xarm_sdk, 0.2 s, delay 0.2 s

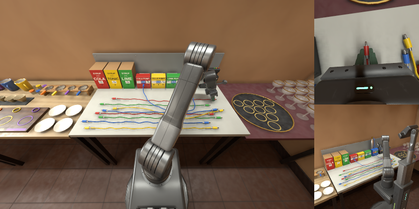R 544 -461 15, -1 -43 -90, -100 3 0, 14. Base. Head 0 46. Camera -88 -2 600, 70 0 -72, 0 -100 0
arm.set_servo_cartesian([543.8, -460.7, 15.1, 180.0, -25.2, -91.6])
arm.set_gripper_position(111)
base.move(0.0, 0.0, 0.0)
head.move(-0.1, 45.8)

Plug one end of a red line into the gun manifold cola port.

arm.set_servo_cartesian([543.6, -459.2, 32.1, 179.9, -25.1, -85.7])
arm.set_gripper_position(0)
base.move(-0.2, 0.0, 0.0)
